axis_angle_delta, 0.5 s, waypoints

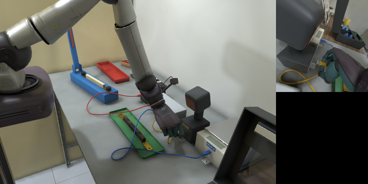R 568 -151 34, 32 -3 -95, -4 -100 1, 2, tips 16 35 107, 18 61 108, 6 45 62, -11 43 56, -22 42 51. Base. Camera 127 -727 583, 38 80 -46, 90 -43 0

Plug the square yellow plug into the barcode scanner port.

position: 0.9 -0.1 -0.1; rotation: -0.87 0.50 0.02 0.6; gripper: 0.0; thumb: 0.5 2.5 -1.7; index: 0.5 -2.3 -1.7; middle: 0.0 0.0 0.0; ring: 0.0 0.0 0.0; little: 0.0 0.0 0.0
base: 0.0 0.0 0.0
